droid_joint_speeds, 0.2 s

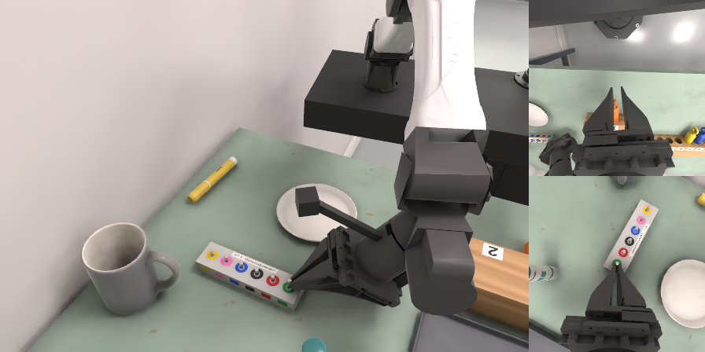R joints 13 54 73 50 127 -95, 557 -328 35, 17 -57 -80, -96 -29 0, 4. L joints 51 31 80 68 90 52, 272 -19 110, 0 -1 -100, -1 100 -1, 14. Camera 862 -247 489, -70 -28 -66, -35 94 -3

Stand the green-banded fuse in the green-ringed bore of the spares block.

[0.00, 0.00, 0.01, -0.02, 0.00, 0.00, 0.81, 0.00, 0.00, 0.00, 0.00, 0.00, 0.00, 0.82]
